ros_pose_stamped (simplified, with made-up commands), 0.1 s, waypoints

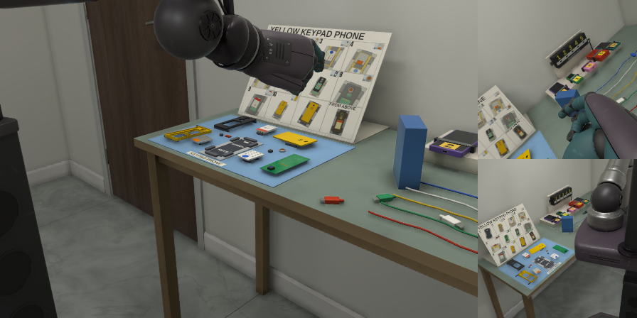R 242 -348 238, 84 36 -41, 36 -93 -7, 59, tips 15 -4 124, 15 97 125, 6 44 74, -10 40 66, -21 39 60. Base. Camera -418 -607 366, 82 43 -37, 46 -89 -2
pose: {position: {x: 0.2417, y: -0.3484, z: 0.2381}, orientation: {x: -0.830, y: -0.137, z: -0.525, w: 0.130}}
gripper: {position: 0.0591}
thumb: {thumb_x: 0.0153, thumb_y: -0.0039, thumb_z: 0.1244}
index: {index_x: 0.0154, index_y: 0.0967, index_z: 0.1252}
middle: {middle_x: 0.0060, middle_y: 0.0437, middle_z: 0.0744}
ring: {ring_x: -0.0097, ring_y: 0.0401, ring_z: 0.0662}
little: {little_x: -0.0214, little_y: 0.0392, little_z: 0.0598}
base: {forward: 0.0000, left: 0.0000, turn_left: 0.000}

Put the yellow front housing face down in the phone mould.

pose: {position: {x: 0.3168, y: -0.3076, z: 0.2302}, orientation: {x: -0.856, y: -0.102, z: -0.438, w: 0.254}}
gripper: {position: 0.0352}
thumb: {thumb_x: 0.0154, thumb_y: 0.0132, thumb_z: 0.1105}
index: {index_x: 0.0154, index_y: 0.0825, index_z: 0.1141}
middle: {middle_x: 0.0058, middle_y: 0.0434, middle_z: 0.0752}
ring: {ring_x: -0.0098, ring_y: 0.0404, ring_z: 0.0665}
little: {little_x: -0.0213, little_y: 0.0396, little_z: 0.0607}
base: {forward: 0.0006, left: 0.0003, turn_left: 0.000}
